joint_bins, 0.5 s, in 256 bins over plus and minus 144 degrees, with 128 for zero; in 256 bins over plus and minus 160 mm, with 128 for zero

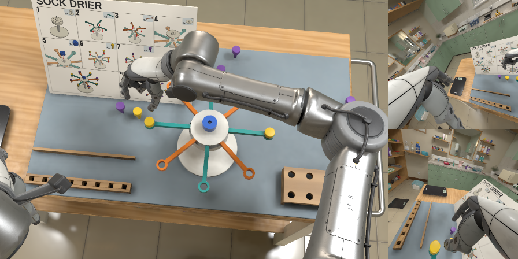R joints 41 71 -41 101 89 -49 16, 669 -341 214, -11 33 -94, 93 37 2, 30, tips 13 19 134, 16 83 136, 7 47 79, -11 43 71. L joints 107 38 -65 96 -104 96 -100, 560 -49 483, 0 0 -100, -100 0 0, 104, tips 9 10 133, 25 -112 135, 6 -113 135, -11 -113 131. Torso joints 852. Base. Camera 258 -165 1165, 27 -23 -94, -64 -77 1

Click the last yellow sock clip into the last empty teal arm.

134 116 127 108 135 115 78 75 128 128 128 128 128 128 128 128 128 128 128 128 128 128 128 128 128 128 128 255 128 128 128 128 128 128 128 128 128 128 128 128 128 128 128 128
